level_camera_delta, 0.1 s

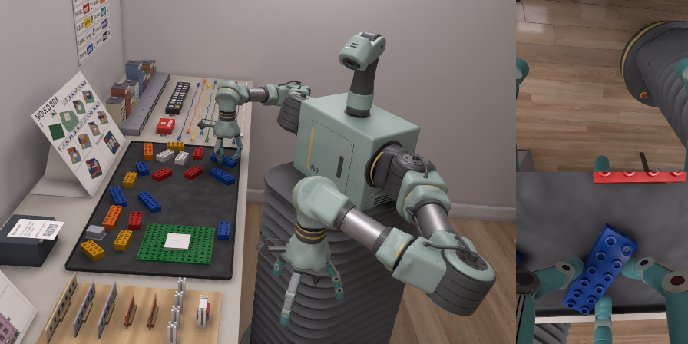R -57 816 1593, 0 100 0, 55 0 84, 41, tips 0 -28 148, 24 15 148, -24 15 148. L 144 710 783, 0 100 0, -56 0 83, 142, tips 0 82 147, 71 -41 147, -71 -41 147. Base. Camera 843, 4 48 88, 100 -8 0

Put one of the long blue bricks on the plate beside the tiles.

R500500500500500500484t500507495i494494495m505494495 L500500500 B500500500
